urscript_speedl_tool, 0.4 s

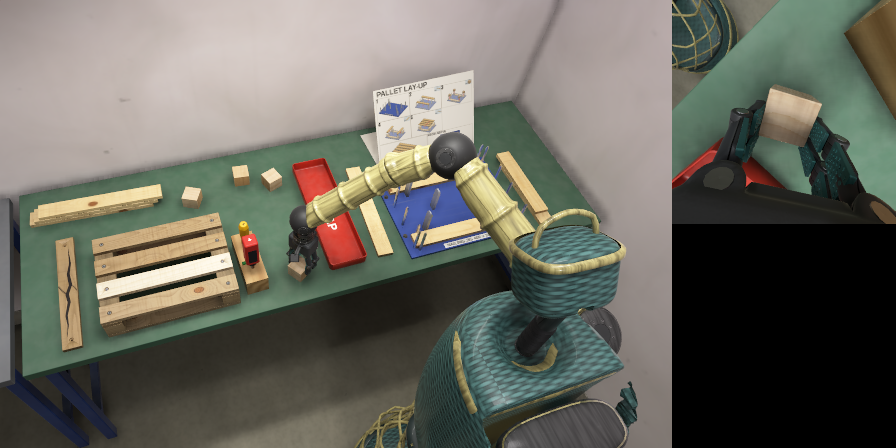R 3 1521 943, 1 100 0, -80 0 59, 54. Base. Camera 1568, 6 81 58, 100 -7 0

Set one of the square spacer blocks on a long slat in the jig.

speedl(in_tool([-0.005, -0.003, -0.060, 0.00, 0.00, -0.02]), a=5)
rq_move(160)
set_base([0.000, 0.000, 0.000])
